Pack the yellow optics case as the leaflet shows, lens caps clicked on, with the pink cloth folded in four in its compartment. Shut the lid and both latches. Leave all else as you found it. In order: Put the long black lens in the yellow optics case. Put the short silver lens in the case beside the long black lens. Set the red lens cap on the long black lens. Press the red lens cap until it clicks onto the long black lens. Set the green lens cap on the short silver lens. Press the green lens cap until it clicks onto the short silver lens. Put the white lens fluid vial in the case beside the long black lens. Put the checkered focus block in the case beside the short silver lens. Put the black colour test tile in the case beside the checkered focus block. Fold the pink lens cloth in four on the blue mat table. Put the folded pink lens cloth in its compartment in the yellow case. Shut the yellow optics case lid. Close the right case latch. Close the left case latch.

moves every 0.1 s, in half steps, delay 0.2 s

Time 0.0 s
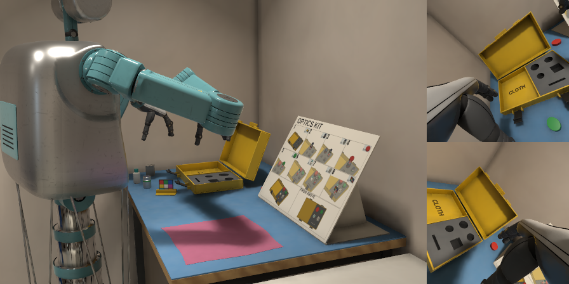C511 R494568617500600500579500561096t515488623i521606624m504606625e501536535 L443572668500600500421500439096t515512623i521394624m504394625e380580644

hold
E490500
E465500
E433500
E403501
E386501
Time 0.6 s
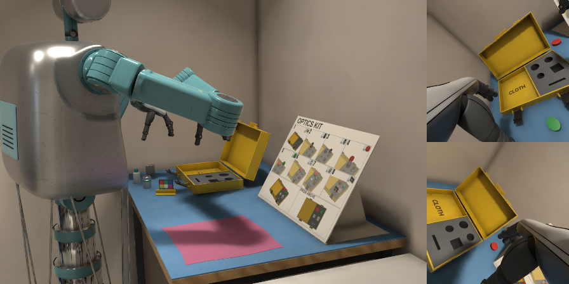C511 R494568617500600500579500561096t515488623i521606624m504606625e501536535 L443572668500600500421500439096t515512623i521394624m504394625e380580644

E387501
E405501
E438500
hold
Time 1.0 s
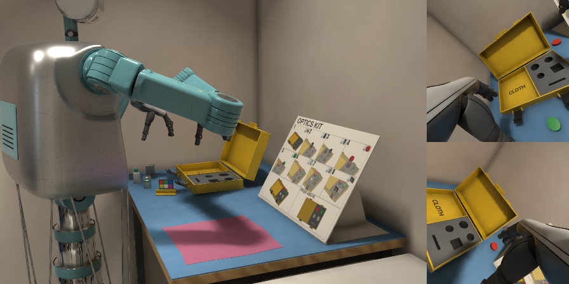C511 R494568617500600500579500561096t515488623i521606624m504606625e501536535 L443572668500600500421500439096t515512623i521394624m504394625e380580644

hold
hold
hold
hold
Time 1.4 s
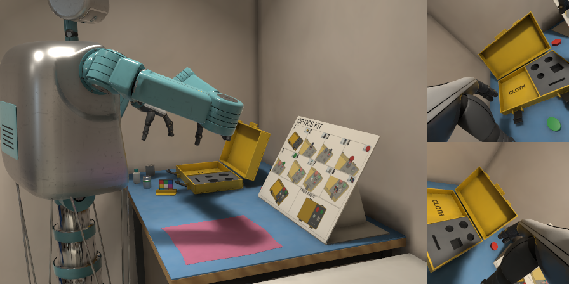C511 R494568617500600500579500561096t515488623i521606624m504606625e501536535 L443572668500600500421500439096t515512623i521394624m504394625e380580644

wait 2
E512500
E536498
E569496
E600494
E625493
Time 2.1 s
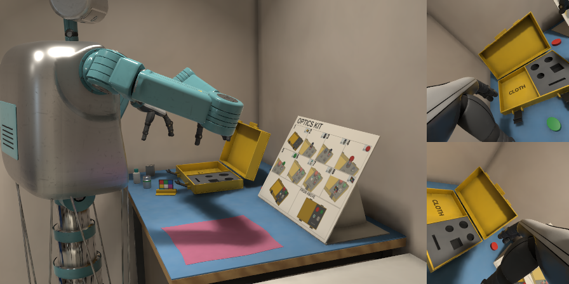C511 R494568617500600500579500561096t515488623i521606624m504606625e501536535 L443572668500600500421500439096t515512623i521394624m504394625e380580644

E640492
E643491
E633492
E613493
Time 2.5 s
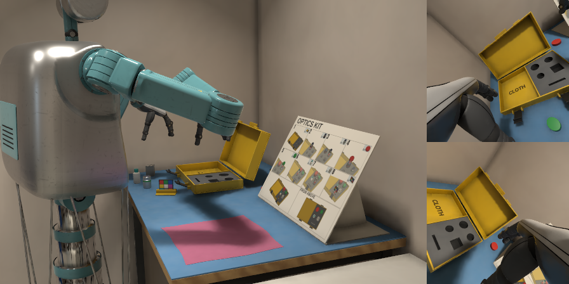C511 R494568617500600500579500561096t515488623i521606624m504606625e501536535 L443572668500600500421500439096t515512623i521394624m504394625e380580644

E583495
hold
hold
hold
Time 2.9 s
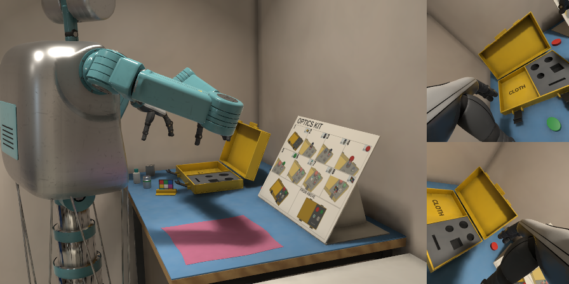C511 R494568617500600500579500561096t515488623i521606624m504606625e501536535 L443572668500600500421500439096t515512623i521394624m504394625e380580644

hold
hold
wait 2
R512488500501502502500
R527474499503506505500t500502501i500498501m500497500
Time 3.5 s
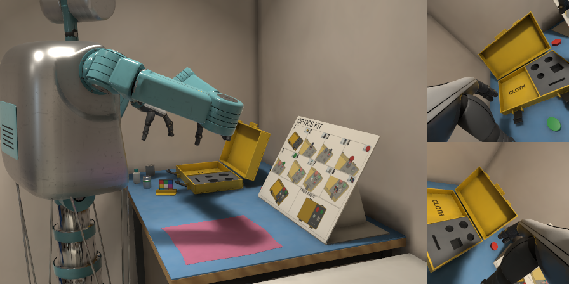C511 R494568617500600500579500561096t515488623i521606624m504606625e501536535 L443572668500600500421500439096t515512623i521394624m504394625e380580644

R551460497504514511500t500508501i500492501m500492500
R572452494504520516500t500511501i500489501m500488500
R585446496506524519500t500512500i500487500m500488500
R588446497507524521500t500512500i500489500m500488500
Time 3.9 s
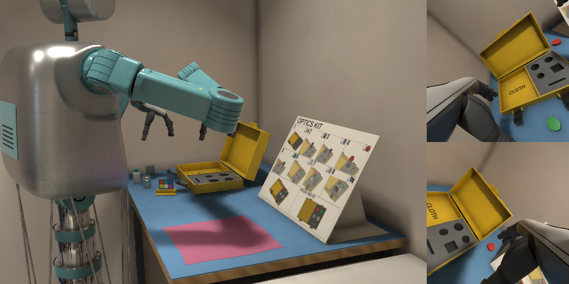C511 R499563617496600502583502556096t515491624i521602625m504603625e502534534 L443572668500600500421500439096t515512623i521394624m504394625e380580644

R588446494509524520500t500512500i500489500m500488500
R590448493508526518500t500513500i500489500m500488500
R590450493506526519500t500506500i500497500m500499500
R589450496506524519500t501518498i500489499m500495499
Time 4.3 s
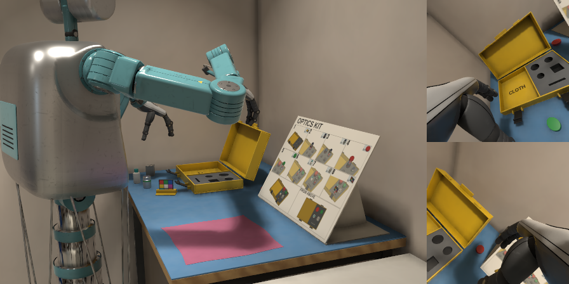C511 R518551616481598509590513542067t515506624i521587626m504588625e504528533 L443572668500600500421500439096t515512623i521394624m504394625e380580644

R589450496508524518500t500502500i500497500m500497500
R590452493508526518500t500510499i500492499m500494499
R590456493506526519500t499495500i500502500m500498500
R584460495505522518500t500496500
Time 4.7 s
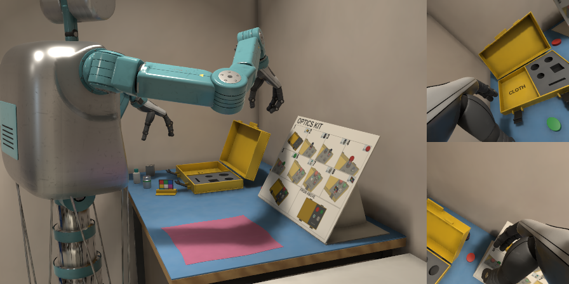C511 R534541616470594517593525527046t516519624i521578625m504582625e506522539 L443572668500600500421500439096t515512623i521394624m504394625e380580644

R566470495505518513500t500494501
R546482497504512507500
R524494498501506502500
hold
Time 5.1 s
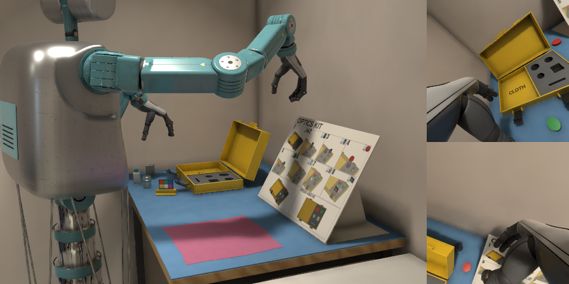C511 R553531615460587528592538512047t515516624i521578625m504579625e506512549 L443572668500600500421500439096t515512623i521394624m504394625e380580644

hold
hold
R496506509500496496500
R491514521500492491500
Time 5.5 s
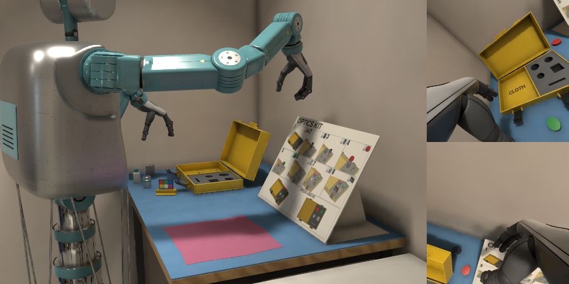C511 R556530615460586530591539510049t515515625i521578625m504579625e506510551 L443572668500600500421500439096t515512623i521394624m504394625e380580644

R484526534499484487500
R478536547501478481500e499526498
R476546552502476478500
R477552554502476478500
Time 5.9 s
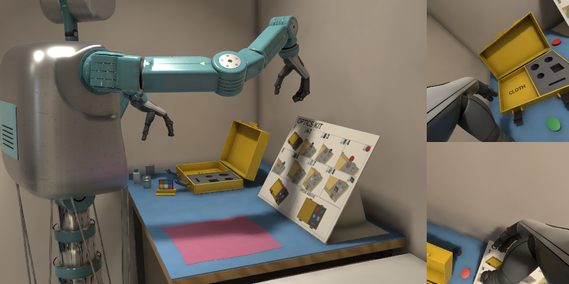C511 R555533619463589527593534516049t515515625i521578625m504579625e506513551 L443572668500600500421500439096t515512623i521394624m504394625e380580644

R481564552502474478500
R484574550504474479500
R489584543507478480500
R492590534508480482500
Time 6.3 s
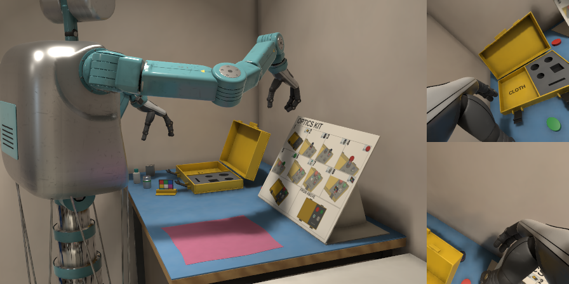C511 R550545630474594522592518533049t515515625i521578625m504579625e505521552 L443572668500600500421500439096t515512623i521394624m504394625e380580644

R491594525512480484500
R487594518516478487500e485552474
R484586509519478489500
R480576502523476492500
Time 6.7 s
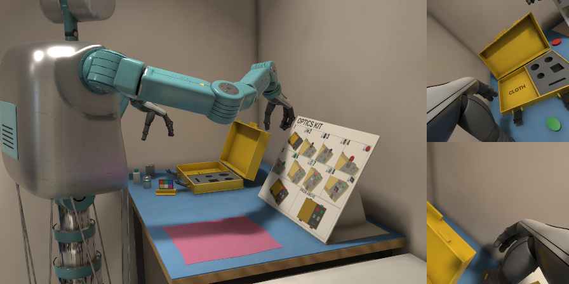C511 R548564638483595524587503549049t515515625i521578625m504579625e502532550 L443572668500600500421500439096t515512623i521394624m504394625e380580644

R477564496525476495500
R476556495522478499500
R484542495518484499500
R489528497512490500500
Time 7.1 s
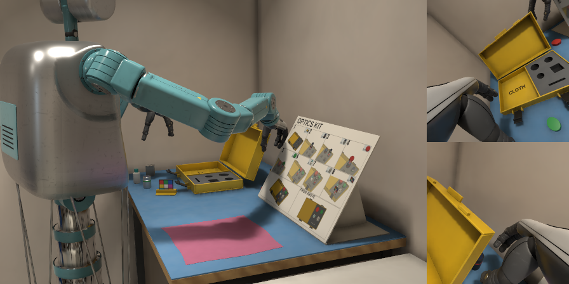C511 R544581639483592536577489563049t515515625i521578625m504579625e499543543 L443572668500600500421500439096t515512623i521394624m504394625e380580644

R495512498505494502500
hold
R500500500
hold
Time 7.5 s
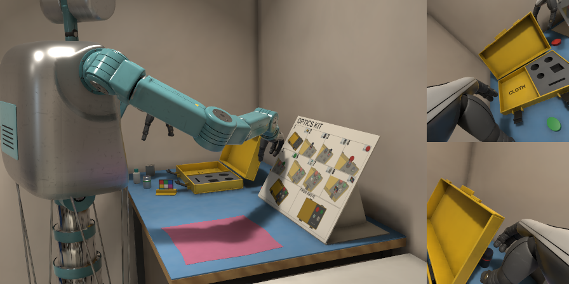C511 R542587639480588543571483568049t515515625i521578625m504579625e496547540 L443572668500600500421500439096t515512623i521394624m504394625e380580644

R500502500
R502508503498506497500
R507514508497512495500
R511524512493518492500
R515532515491524491500
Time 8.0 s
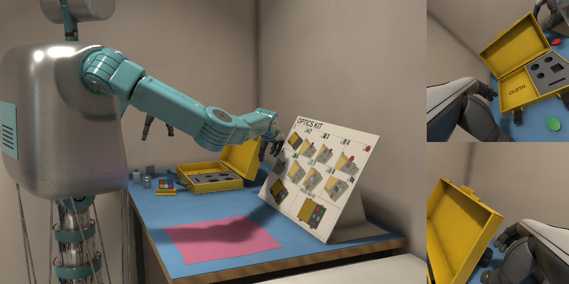C511 R542588639481588543572483567049t515515625i521578625m504579625e496547540 L443572668500600500421500439096t515512623i521394624m504394625e380580644

R519534517489526492500
R523532517489526492500
R526532518489524492500
R526534518489524492500
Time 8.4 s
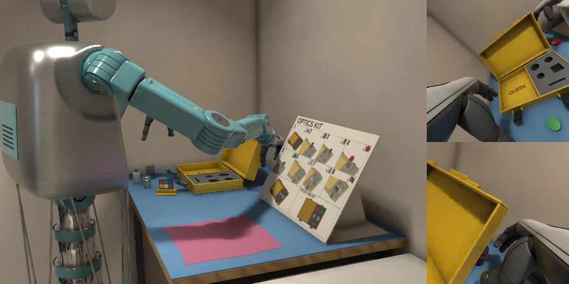C511 R545594642492592539581483556049t515515625i521578625m504579625e494550545 L443572668500600500421500439096t515512623i521394624m504394625e380580644

R528536521491524496500
R524538523496524500500
R514534524503518505500
R503526521511510508500
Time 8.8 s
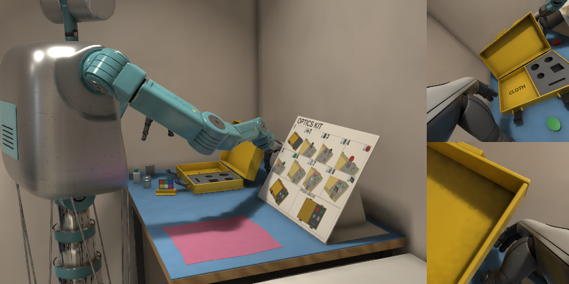C511 R551602646502594533589483542049t515515625i521578625m504579625e491552557 L443572668500600500421500439096t515512623i521394624m504394625e380580644

R496518518515506510500
R493512513516506512500
R493506513516504512500
R494504510515504510500
